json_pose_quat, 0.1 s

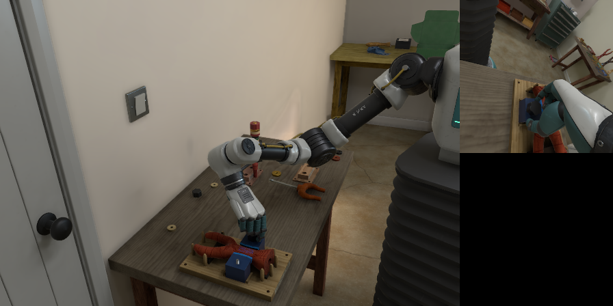R 473 -373 83, -1 -3 -100, 16 99 -3, 25, tips 15 19 124, 15 75 125, 7 43 74, -10 41 66, -21 39 60. Base. Camera 1110 207 755, -62 -64 -44, -70 71 -4
{"arm": {"position": [0.473, -0.373, 0.083], "rotation": [0.002, -0.081, -0.997, 0.017], "gripper": 0.025, "thumb": [0.015, 0.019, 0.124], "index": [0.015, 0.075, 0.125], "middle": [0.007, 0.043, 0.074], "ring": [-0.010, 0.041, 0.066], "little": [-0.021, 0.039, 0.060]}, "base": [0.000, 0.000, 0.000]}

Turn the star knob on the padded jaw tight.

{"arm": {"position": [0.483, -0.389, 0.085], "rotation": [0.005, -0.081, -0.995, 0.058], "index": [0.015, 0.074, 0.126]}}
